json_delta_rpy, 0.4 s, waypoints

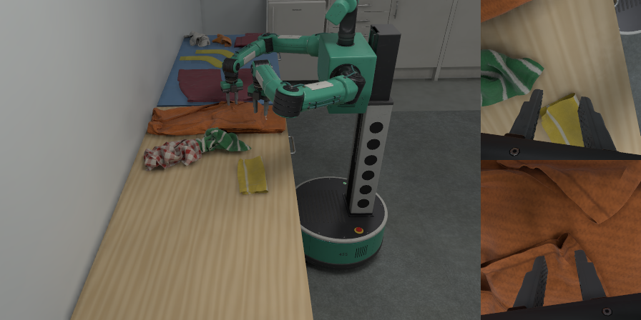R 589 -164 866, 1 1 -100, -95 -32 -1, 32. L 442 169 984, 1 0 -100, -87 50 -1, 41. Base. Camera 474 1891 1896, 3 -82 -57, -100 -2 -3

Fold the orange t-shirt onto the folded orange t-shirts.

{"right": {"position": {"x": -12.4, "y": -32.9, "z": 7.4}, "rotation": {"roll": -0.1, "pitch": 0.1, "yaw": -10.2}}, "left": {"position": {"x": -0.1, "y": -0.1, "z": -0.2}}, "base": {"forward": -0.1, "left": 0.0, "turn_left": 0.0}}
